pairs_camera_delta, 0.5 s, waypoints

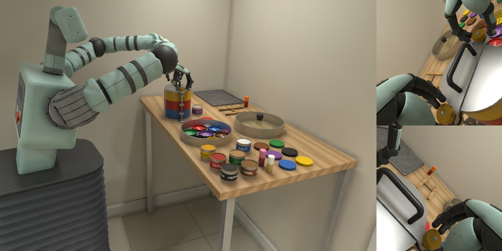R -27 -172 1289, -1 92 38, 95 -11 28, 35, tips 13 15 105, 20 63 106, 5 62 105. L -74 -232 1428, -2 93 37, -98 -8 16, 35, tips 13 -15 104, 19 -63 105, 5 -63 105. Base. Camera 503, 3 -92 -38

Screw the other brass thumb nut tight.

R: position x=+0 y=+0 z=+1 rotation rx=+0.1 ry=-13.9 rz=-5.5 grip=-1 thumb thumb_x=+0 thumb_y=+1 thumb_z=+0 index index_x=+0 index_y=+0 index_z=+0 middle middle_x=+0 middle_y=+0 middle_z=+0 | L: position x=+0 y=+1 z=+0 rotation rx=+0.2 ry=-0.1 rz=+0.1 grip=-1 thumb thumb_x=+0 thumb_y=-1 thumb_z=+0 index index_x=+1 index_y=+1 index_z=+0 middle middle_x=+0 middle_y=+0 middle_z=+0 | base forward=+0 left=+0 turn_left=+0.0
